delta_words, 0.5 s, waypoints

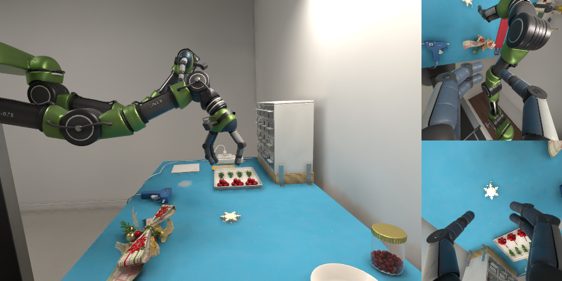R 34 175 673, 3 100 -2, -86 4 50, 62, tips 0 -40 146, 12 39 146, -12 39 146. L -101 -71 836, -12 72 -69, 13 -67 -73, 29, tips 0 24 146, 12 -22 147, -12 -22 147. Camera 364, -1 17 99, 100 6 0

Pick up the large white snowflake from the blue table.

R down 136 near 1 tipaway 0 close 1t500500499i500500500m500500500 L down 116 open 1i500500500m500499500
